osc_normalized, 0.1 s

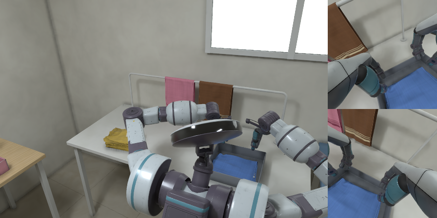R 768 -106 940, -13 17 -98, 99 5 -12, 18, tips 21 39 153, 30 77 154, 5 78 155. L 765 70 937, -13 -17 -98, -99 2 13, 18, tips 21 -39 153, 30 -77 154, 6 -77 154. Base. Camera -554 -242 1816, 78 43 -44, 46 -88 -4

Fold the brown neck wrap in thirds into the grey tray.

[0.006, 0.001, 0.055, -0.006, 0.031, -0.009, 0.69, 0.000, 0.000, 0.000, 0.000, 0.000, 0.000, 0.000, 0.000, 0.000, 0.006, 0.004, 0.056, -0.001, 0.036, 0.001, 0.69, 0.000, 0.000, 0.000, 0.000, 0.000, 0.000, 0.000, 0.000, 0.000, 0.000, 0.000, 0.000]
